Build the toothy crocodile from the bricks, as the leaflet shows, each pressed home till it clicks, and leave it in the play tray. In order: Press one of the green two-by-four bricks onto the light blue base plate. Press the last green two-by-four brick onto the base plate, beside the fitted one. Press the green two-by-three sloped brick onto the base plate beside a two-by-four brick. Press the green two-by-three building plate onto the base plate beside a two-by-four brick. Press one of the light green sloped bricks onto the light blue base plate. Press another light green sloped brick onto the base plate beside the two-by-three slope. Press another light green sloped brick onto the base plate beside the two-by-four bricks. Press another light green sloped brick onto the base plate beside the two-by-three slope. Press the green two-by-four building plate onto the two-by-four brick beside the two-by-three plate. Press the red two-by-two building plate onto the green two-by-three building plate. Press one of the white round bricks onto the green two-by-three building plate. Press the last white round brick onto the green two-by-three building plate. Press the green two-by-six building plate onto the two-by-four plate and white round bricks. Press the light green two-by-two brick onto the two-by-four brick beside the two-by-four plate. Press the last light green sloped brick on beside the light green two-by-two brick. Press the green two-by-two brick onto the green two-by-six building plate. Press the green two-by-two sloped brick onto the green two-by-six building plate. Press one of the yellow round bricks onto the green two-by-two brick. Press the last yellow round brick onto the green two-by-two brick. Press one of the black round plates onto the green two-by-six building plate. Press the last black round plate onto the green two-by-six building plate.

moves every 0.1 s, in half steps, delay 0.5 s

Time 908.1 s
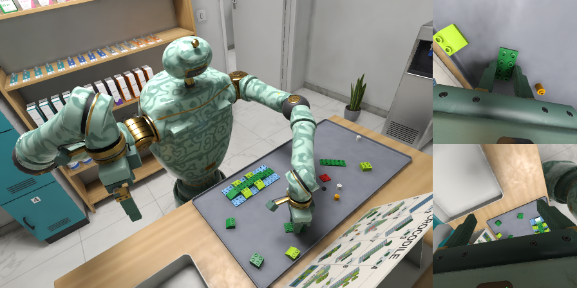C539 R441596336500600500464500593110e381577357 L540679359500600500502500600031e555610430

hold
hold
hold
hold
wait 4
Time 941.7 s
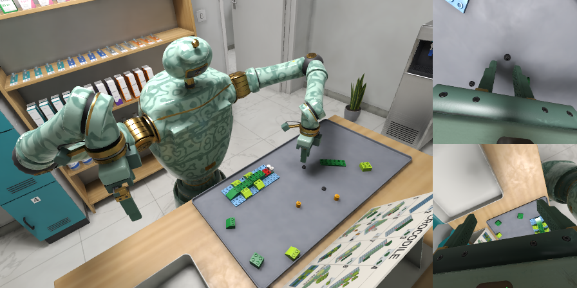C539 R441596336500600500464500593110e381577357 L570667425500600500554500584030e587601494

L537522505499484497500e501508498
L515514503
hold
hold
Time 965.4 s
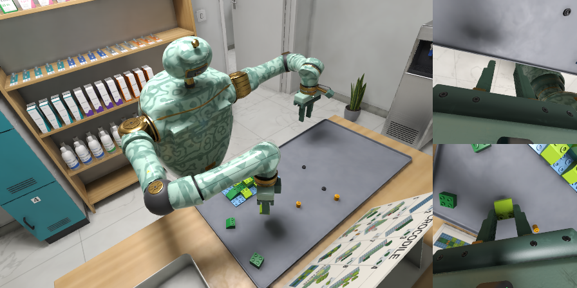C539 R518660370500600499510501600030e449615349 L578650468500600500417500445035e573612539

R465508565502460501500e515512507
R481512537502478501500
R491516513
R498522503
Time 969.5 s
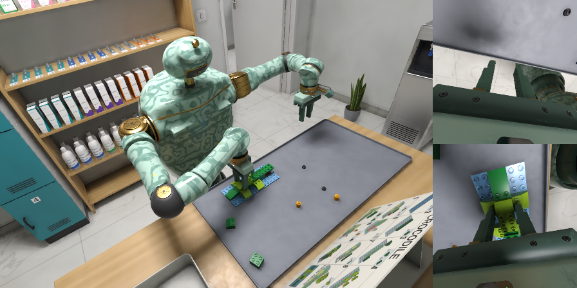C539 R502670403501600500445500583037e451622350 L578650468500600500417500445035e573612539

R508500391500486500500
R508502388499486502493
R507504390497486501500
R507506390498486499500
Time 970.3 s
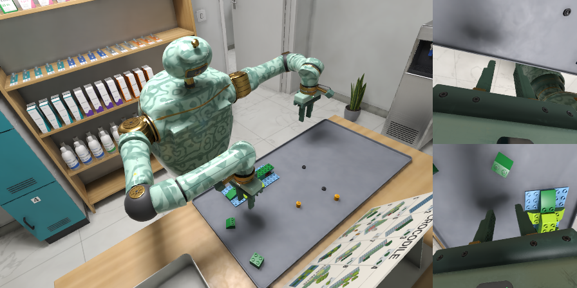C539 R505664373500600501434499575033e438613344 L578650468500600500417500445035e573612539

R506524432498490499500
R504522460498494499500
R501516484
hold
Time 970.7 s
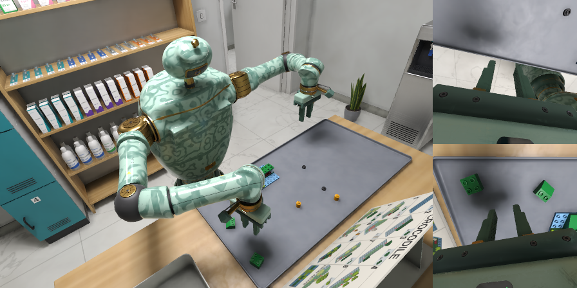C539 R506666350500600501426500567030e433611343 L578650468500600500417500445035e573612539

hold
hold
hold
hold
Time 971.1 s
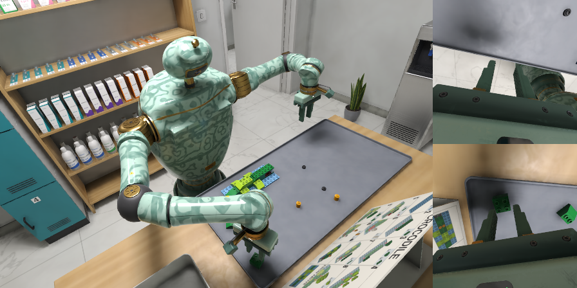C539 R507670335500600501422499562030e435612343 L578650468500600500417500445035e573612539

hold
hold
hold
R502504501
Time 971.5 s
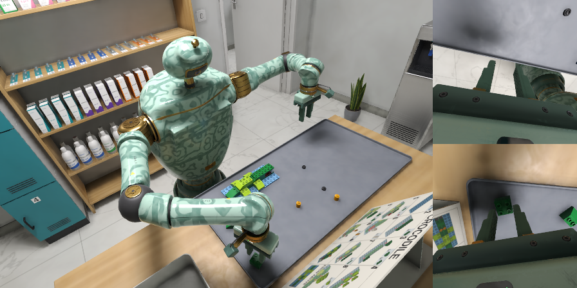C539 R507671334500600500422500562030e435613343 L578650468500600500417500445035e573612539

R503512499
R500516500500498500500
R499518502
R499514502
hold
R500500500
R500500500500500500470
hold
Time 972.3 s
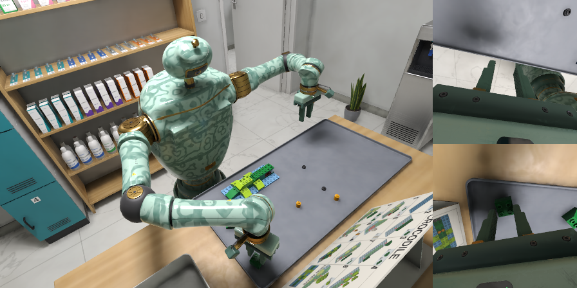C539 R508673334500600500421500562030e436614343 L578650468500600500417500445035e573612539

hold
hold
hold
hold
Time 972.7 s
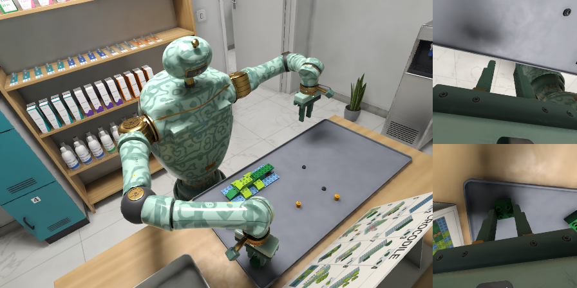C539 R508675334500600500421500561030e436615344 L578650468500600500417500445035e573612539

R500478500
R500456504
R503442525498504499500
R506442554500510500500e502478501
R509452582500512500500
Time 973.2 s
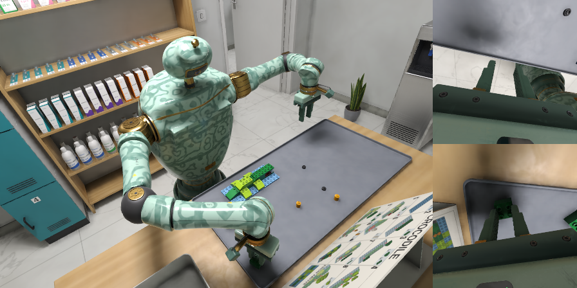C539 R508675334500600500421500561024e436615344 L578650468500600500417500445035e573612539

R513464601500512500500
R514476611500512500500
R515482614502512501500
R513488613502512501500
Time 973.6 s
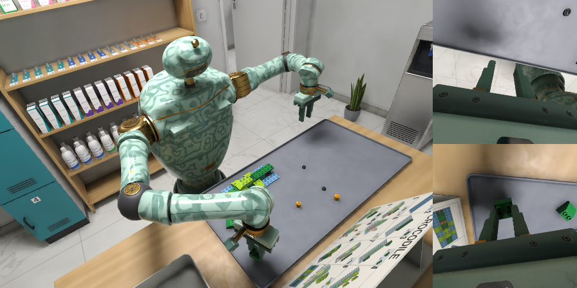C539 R508666338500600500422501563024e436611343 L578650468500600500417500445035e573612539

R513490613503512499500
R515494614503512499500
R515498614501512498500
R515500614500512500500e561518535
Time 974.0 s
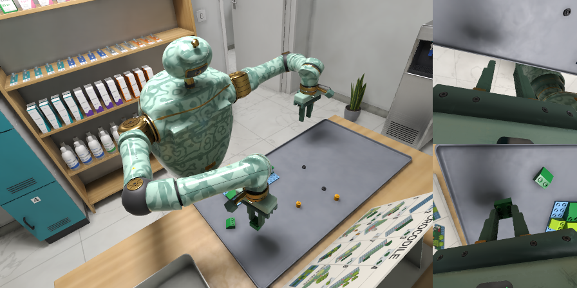C539 R511660359500600499428501570024e439608344 L578650468500600500417500445035e573612539

R514502611500512500500e565522539
R513508609501512498500
R513514599501512498500
R508516572
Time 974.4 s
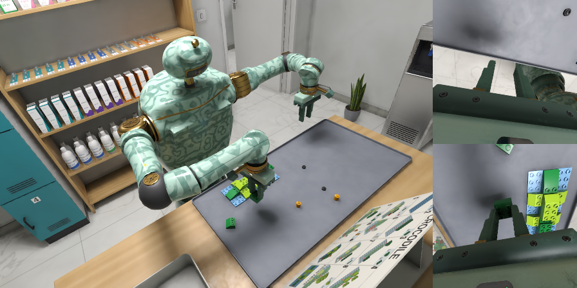C539 R514658382500600500435500576024e448609348 L578650468500600500417500445035e573612539

R504518545502504501500
R501512520
R500504507500502500500
hold
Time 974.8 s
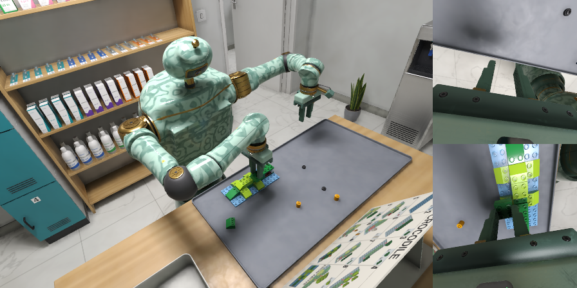C539 R517659406500600500442500581024e462612356 L578650468500600500417500445035e573612539

hold
hold
hold
hold
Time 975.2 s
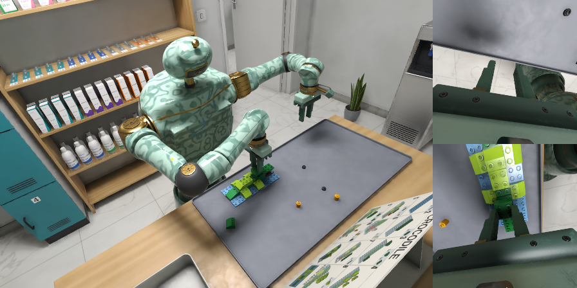C539 R518662414500600500445500583024e468616362 L578650468500600500417500445035e573612539

hold
R497506501
R497512501
R497512501
R499508502
R499506502501498498500
R499506502
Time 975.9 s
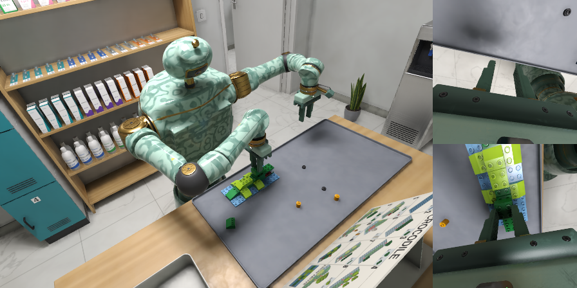C539 R518662414500600500445500583024e468616362 L578650468500600500417500445035e573612539

R499510502
R499516502
R499520502
R499522502
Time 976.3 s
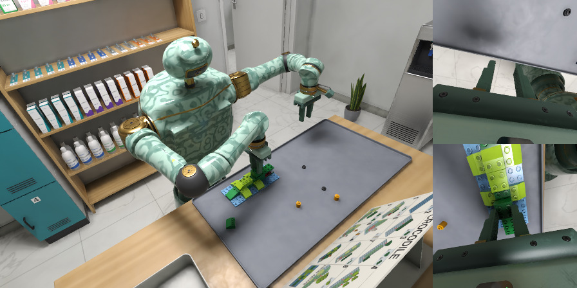C539 R518665414500600500445500583024e468617362 L578650468500600500417500445035e573612539

hold
R497520501
R497510501
R497500501
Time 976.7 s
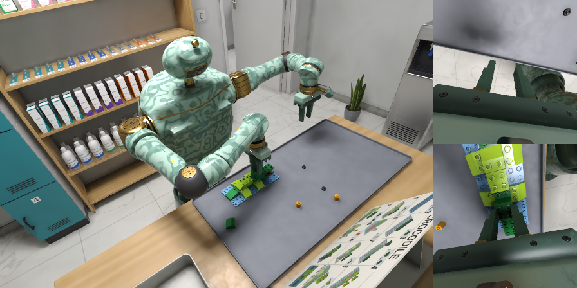C539 R518666414500600500444500583024e468618362 L578650468500600500417500445035e573612539

R499498502
hold
hold
hold
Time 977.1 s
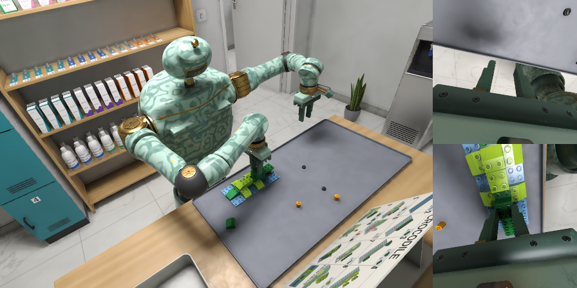C539 R518666414501600500444500583024e468618362 L578650468500600500417500445035e573612539

R497498501499500502510
hold
R500498500500500500500
hold
R500496500 L498500496500500500507
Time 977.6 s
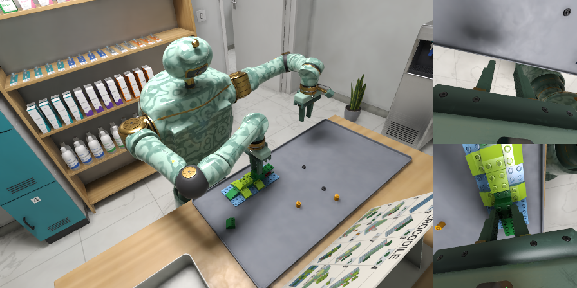C539 R518666414500600500444500583024e468618362 L578650468500600500417500445035e573612539

R499478502 L490506479500496500500
R496458495 L479514458500490500500
R487450472 L467514429500484500500
R474452445 L454508409500480500500
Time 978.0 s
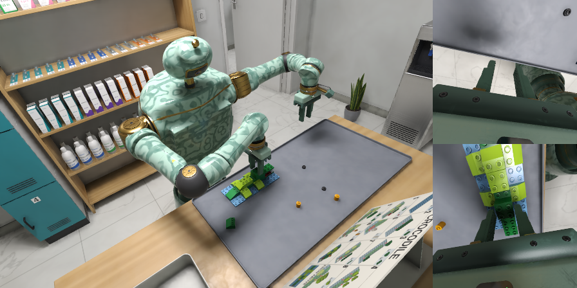C539 R518666414500600500444500583034e468617362 L578650468500600500417500445035e573612539

R459462419e437480450 L447504397500478500500e542470394
R450472408 L445502398500478500500
R442480405 L442500401498478499500
R435484408 L440500402497478501500
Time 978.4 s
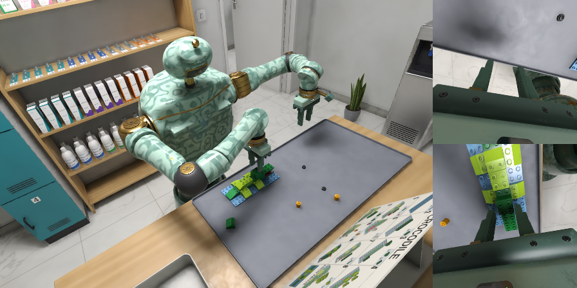C539 R518660414500600500444500583034e468615362 L575652462500600500420500440042e575611535

R429486411 L437500402497478501500
R425488414 L433500405500478500500
R421490416 L430502405500478500500
R418492421e392498483 L429502407497478501500
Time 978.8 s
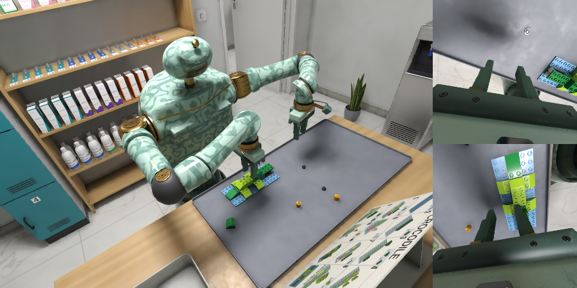C539 R509653397501600500444500583034e455610352 L564653441500600501430501429042e584605514

R415494426 L427502410497478501500
R410494430 L425504414498478499500
R406494435 L422506414498478499500
R403496440501502503500 L419506415497478501500
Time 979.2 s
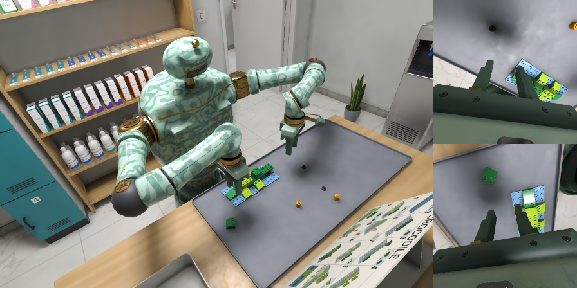C539 R494650378501600500444500583034e434607343 L550653421500600501442501418042e587604487

R400496445 L416506420499478502500
R397498450499500502500 L414510423500478500500
R395498456 L413512425498478499500
R393498460 L412516426498478499500
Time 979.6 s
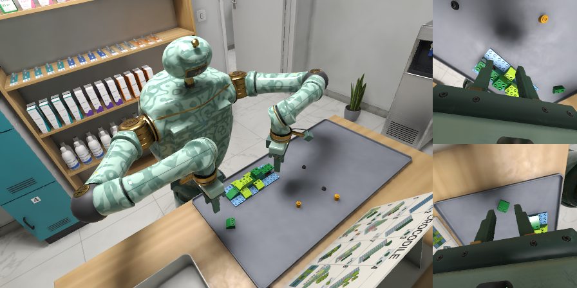C539 R476649362501600500444500583034e409606341 L535655402500600501456501410042e581605462

R391500466 L411522431497478501500
R391502470 L411530435497478501500
R394504479 L415538443498478499500
R401504484 L426548452498480499500
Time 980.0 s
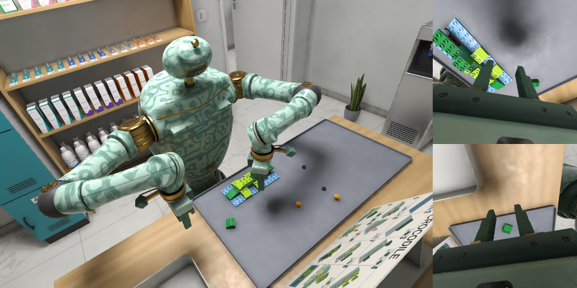C539 R454648351501600500444500583034e385606346 L516657386500600501471501404042e568606442

R424506492 L453546470497486501500
R450508496 L479540484497490501500
R477504499 L496524495
hold
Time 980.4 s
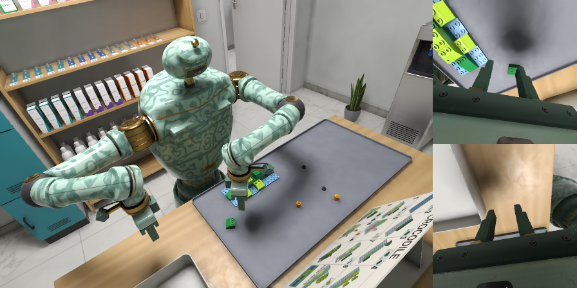C539 R431648343501600500444501583034e364609359 L498662372500600501486501401042e550610426

hold
hold
L500506500
L499516502
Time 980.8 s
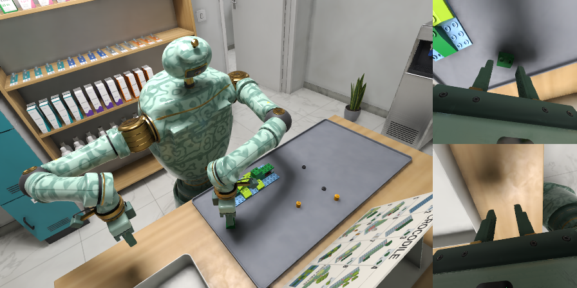C539 R417650342501600500444501583034e353612370 L489671366500600500496500400042e538616421

L499530502
L501536503
L500526500
L500512500
hold
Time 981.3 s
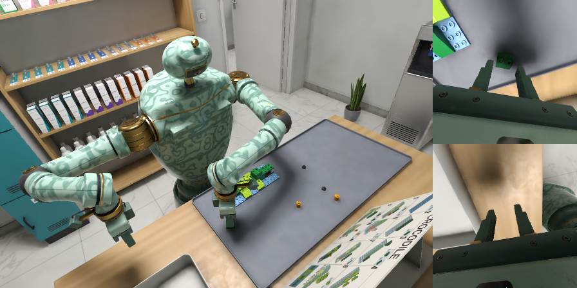C539 R417650342500600500445500583034e352612371 L489673366500600500496500400042e538617421

hold
L502500501500500500460
L502500501500500500460
L499498502500500500467
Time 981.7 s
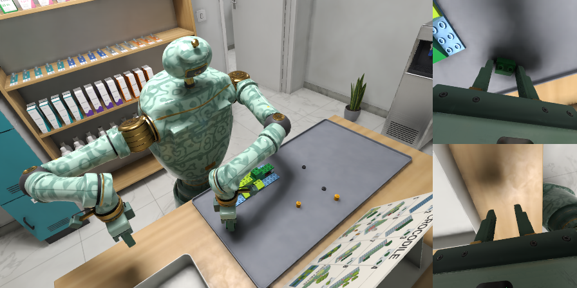C539 R417650342500600500445500583034e352612371 L489679366500600500496500400042e537621421

L499498502
hold
hold
L500478500
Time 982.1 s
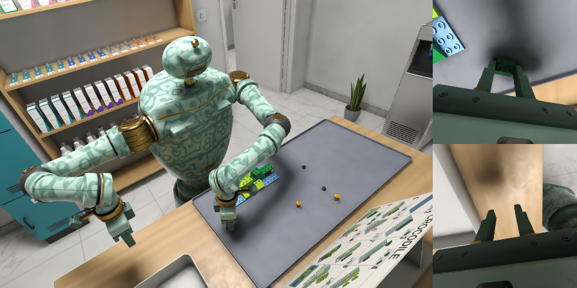C539 R417650342500600500445500583034e352612371 L489679366500600500496500400031e537622421

L502456501500504500500
L505448510500524500500
L512452522500546500500
L522458533500562500500
L530464546502570501500
L535472553502572501500
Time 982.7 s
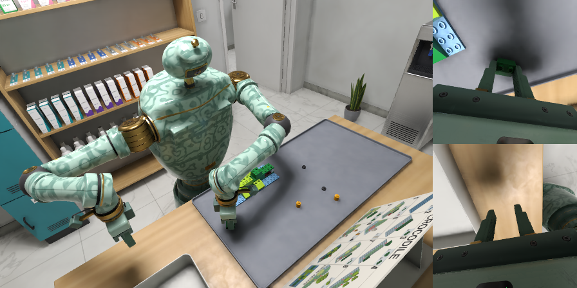C539 R417650342500600500445500583034e352612371 L489678366500600500496500400031e537621421

L536478554500574500500
L537482557500574500500e553478536
L537484557503572499500e550482537
L537488557503572499500
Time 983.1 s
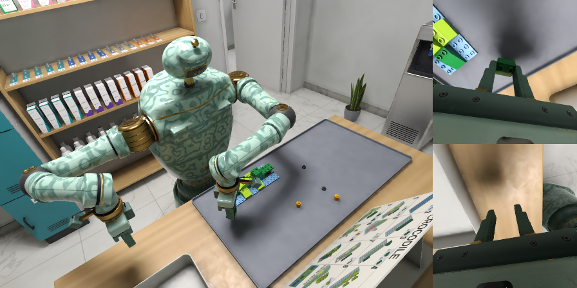C539 R417650342500600500445500583034e352612371 L491667370500600499468499405031e543613423

L537490557500574500500
L536490559500574500500
L538492560500572500500
L539496558502572501500
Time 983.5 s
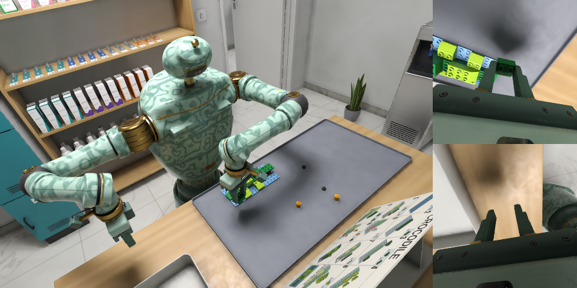C539 R417650342500600500445500583034e352612371 L499663381500600499424499435031e554607430

L539496558502572501500
L537496557500574500500
L537496557501574498500
L537498557501572498500
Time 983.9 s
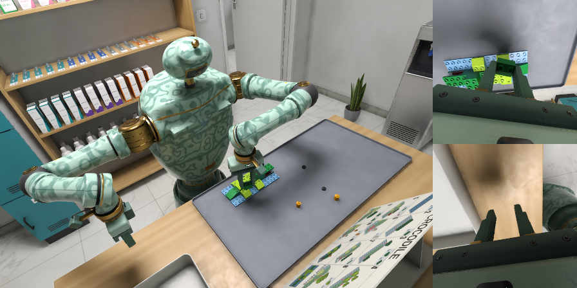C539 R417650342500600500445500583034e352613371 L507660393500600499401500484031e564603439

L535500556500570500500
L531504548500560500500
L524506537502546501500
L511510519502526501500
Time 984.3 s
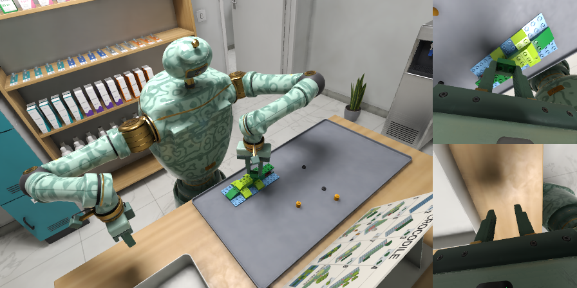C539 R417650342500600500445500583034e352613371 L515659405500600499407500536031e573599450

L504514505
L500522500
L500526500
L499518502
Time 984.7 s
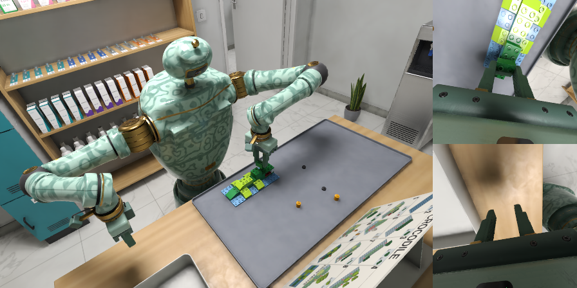C539 R417650342500600500445500583034e352613371 L523660416500600499436501576031e579596462

hold
hold
hold
hold
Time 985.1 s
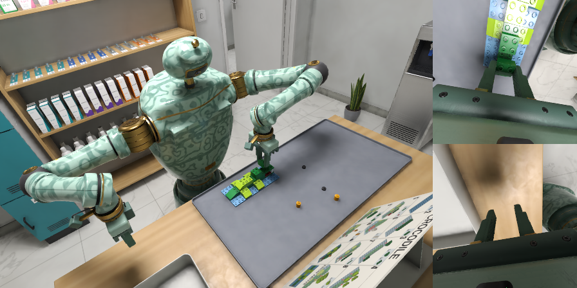C539 R417650342500600500445500583034e352613371 L525663418500600500445500583031e581598465

L495510497498502499500
L491518492
L494516494
L499508497
L499504502
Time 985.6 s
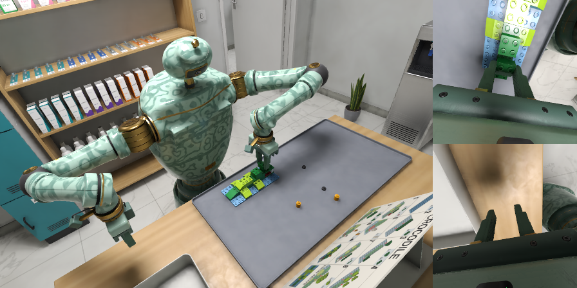C539 R417650342500600500445500583034e352613371 L524665419500600500445500583031e581599464

L499506502
L499512502
L499518502
R500500500 L500522500
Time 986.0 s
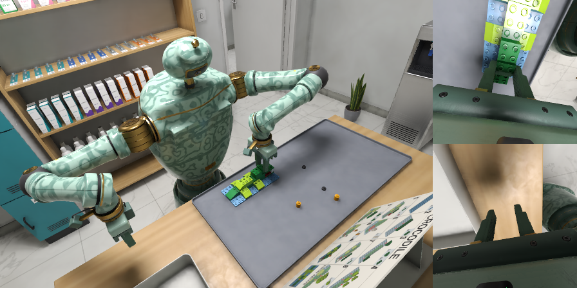C539 R417650342500600500445500583034e352613371 L523668417500600500445500584031e580601462

L499522502
L500524500
L499522502
L499512502
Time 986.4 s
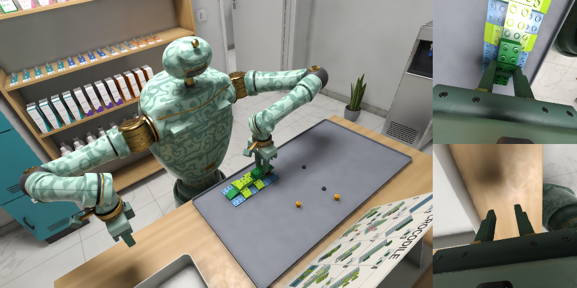C539 R417650342500600500445500583034e352612371 L523669417500600499445501584031e580601462

L499502502
L499500502
hold
hold
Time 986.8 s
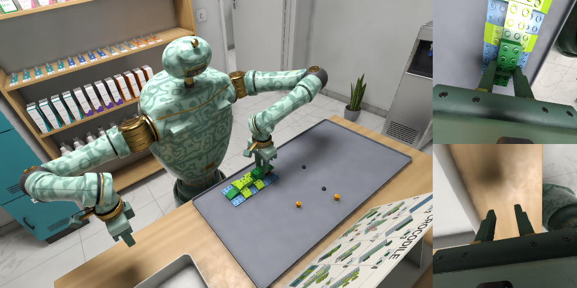C539 R417650342500600500445500583034e352612371 L523670417500600499445501584031e580602462

hold
L499500502500500500510
L499500502500500500507
hold
hold
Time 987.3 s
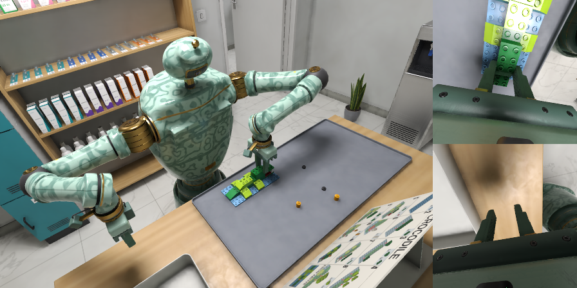C539 R417650342500600500445500583034e352613371 L523670417500600499445501584031e580602462

L500496500
L500478500
L507460497
L532460483500496500500
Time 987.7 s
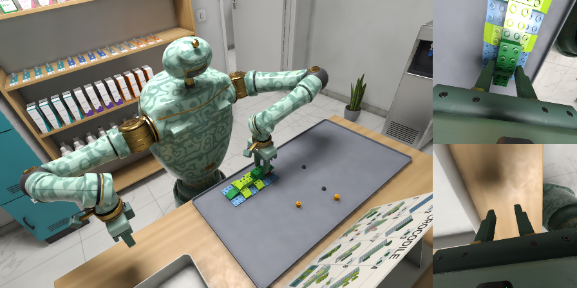C539 R417650342500600500445500583034e352613371 L523670417500600499445501584038e580602462

L559474467500492500500
L582486453500490500500
L595494449500488500500
L598498447501488498500
L600502445501488498477
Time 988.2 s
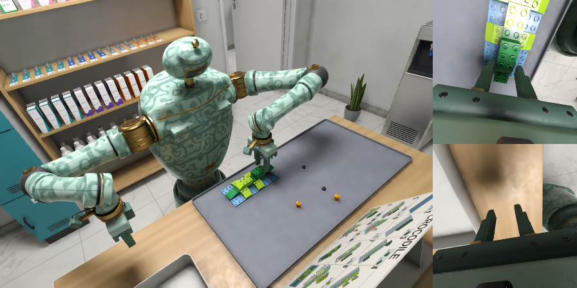C539 R417650342500600500445500583034e352613371 L524665417500600499445501584038e580599463

L598506444500488500500
L600508445498488499500
L600512445499488497500
L597518446499488497500
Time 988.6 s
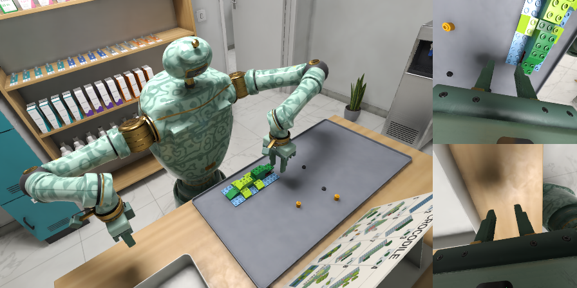C539 R417650342500600500445500583034e352613371 L539662408500600499440500580038e582597468

L590526449498490499500
L581532455498490499500
L558534469499492497500
L531532482499494497500
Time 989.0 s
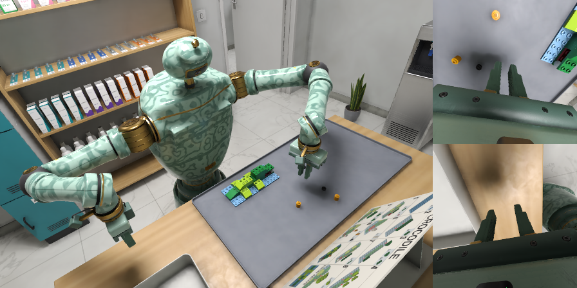C539 R417650342500600500445500583034e352613371 L560663396499600500433499574015e581598466

L513520491
hold
hold
hold
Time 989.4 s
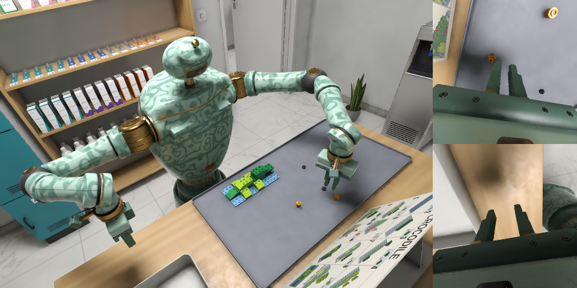C539 R417650342500600500445500583034e352613371 L579667386499600500427499568015e578603458

L499506502
L499514502
L499518502
L499518502
